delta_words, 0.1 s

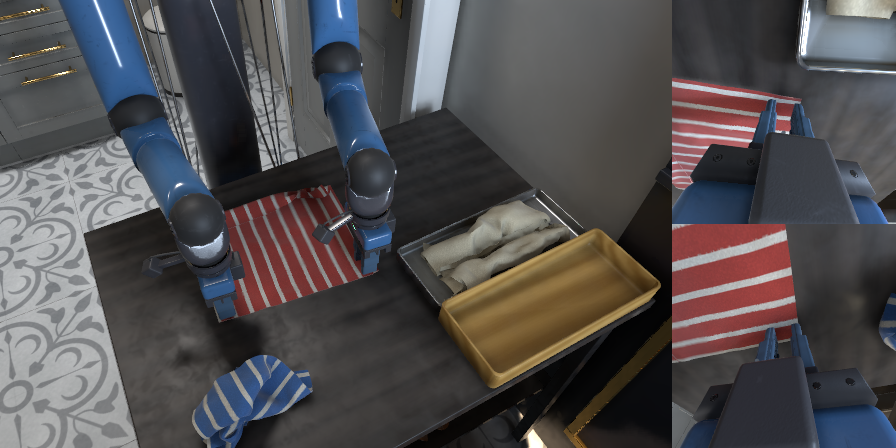R -198 769 479, 0 100 0, 35 0 -94, 21. L 50 769 574, 0 100 0, 35 0 -94, 23. Base. Camera 790, 0 76 65, 100 1 0

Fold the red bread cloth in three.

R right 1 down 3 near 1 tipaway 0 L right 1 down 3 near 1 tipaway 0 B500500500
